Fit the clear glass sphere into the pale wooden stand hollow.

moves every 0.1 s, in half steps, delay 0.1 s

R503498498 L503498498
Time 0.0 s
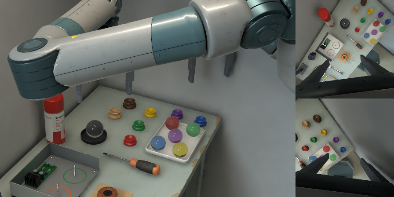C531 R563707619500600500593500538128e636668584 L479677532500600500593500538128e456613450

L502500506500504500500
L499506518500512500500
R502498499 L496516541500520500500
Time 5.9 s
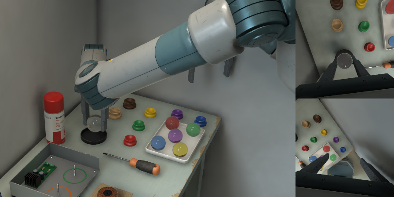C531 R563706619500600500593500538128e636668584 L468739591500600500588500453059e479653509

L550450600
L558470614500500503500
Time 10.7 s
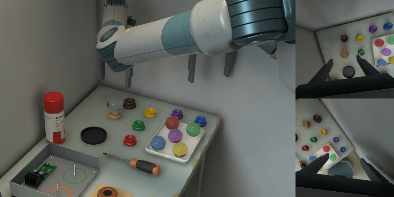C531 R563707619500600500593500538128e636668584 L482717622500600500588500453096e490642537

hold
hold
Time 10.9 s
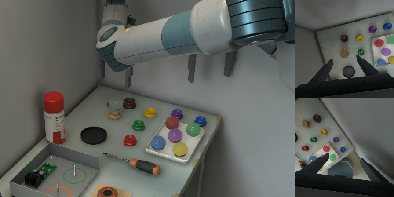C531 R563707619500600500593500538128e636668584 L481717622500600500588500453096e490642537

hold
hold
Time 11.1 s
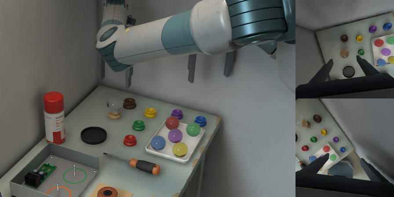C531 R563706619500600500593500538128e636668584 L481717622500600500588500453096e490642537

hold
hold
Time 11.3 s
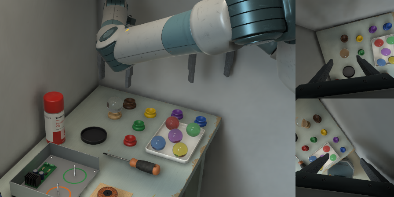C531 R563706619500600500593500538128e636668584 L481717622500600500588500453096e490642537

hold
hold
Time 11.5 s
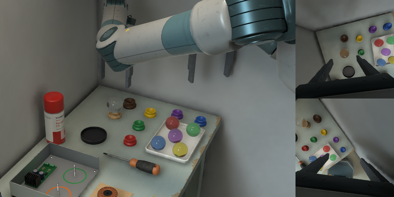C531 R563706619500600500593500538128e636668584 L481717622500600500588500453096e490642537

done
